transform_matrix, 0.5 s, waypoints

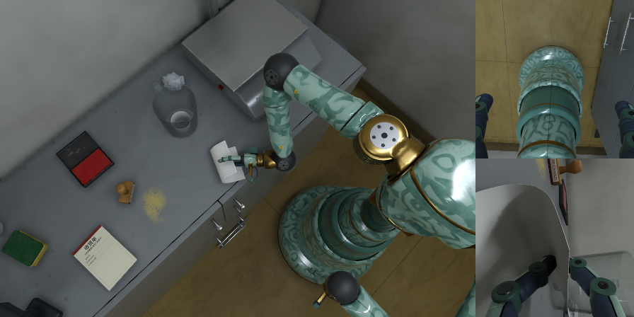R 268 -429 48, 70 -69 -18, 6 -20 98, 0, tips 0 -3 98, 0 6 99. L 303 -5 26, 0 0 -100, 0 -100 0, 83, tips 0 50 96, 0 -49 97. Camera 447 -188 1015, -21 -22 -95, -72 69 0
right matrix: 0.715 0.055 0.697 0.268 0.691 -0.204 -0.693 -0.429 0.104 0.977 -0.184 0.048; gripper: 0.000; thumb: 0.000 -0.003 0.098; index: 0.000 0.006 0.099
left matrix: 1.000 0.000 -0.002 0.303 0.000 -1.000 0.002 -0.005 -0.002 -0.002 -1.000 0.026; gripper: 0.083; thumb: 0.000 0.050 0.096; index: 0.000 -0.049 0.097

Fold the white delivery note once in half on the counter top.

right matrix: 0.705 -0.111 0.700 0.284 0.688 -0.130 -0.714 -0.435 0.170 0.985 -0.015 0.064; thumb: 0.000 0.004 0.094; index: 0.000 -0.007 0.093
left matrix: 1.000 0.000 -0.001 0.303 0.000 -1.000 0.001 -0.005 -0.001 -0.001 -1.000 0.026
